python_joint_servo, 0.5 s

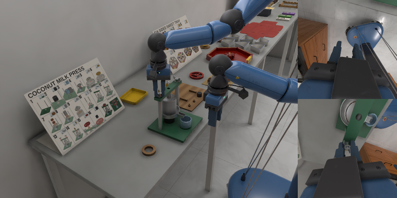R joints -29 46 45 0 -91 112, 608 74 212, 0 -1 -100, -99 -12 0, 20. L joints -3 -8 118 0 -110 -20, 380 200 182, 0 0 -100, -40 -92 0, 34. Torso joints 831. Base. Camera 436 1015 788, 19 -82 -54, -98 -19 -6
right.servo_j([-0.504, 0.800, 0.780, -0.005, -1.585, 1.956])
right.gripper.move(0.020)
left.servo_j([-0.054, -0.133, 2.055, -0.003, -1.919, -0.354])
left.gripper.move(0.034)
torso.move(0.831)
base.move(0.000, 0.000, 0.000)

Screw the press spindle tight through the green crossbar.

right.servo_j([-0.504, 0.798, 0.806, -0.005, -1.609, 1.944])
right.gripper.move(0.028)
